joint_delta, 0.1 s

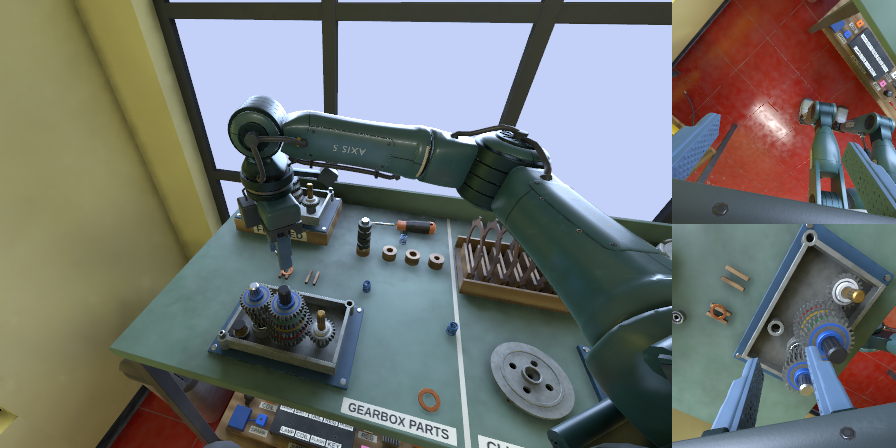R joints 89 23 -80 93 -91 99 -29, 467 -61 169, 1 0 -100, -99 -15 -1, 39. L joints 138 82 -111 120 110 -110 40, 320 368 270, -1 0 -100, 0 -100 0, 110. Torso joints 375. Base. Head -20 38. Camera 110 -30 496, 74 -27 -61, -34 -94 0

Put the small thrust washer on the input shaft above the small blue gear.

R488489489446481482360500 B500500500
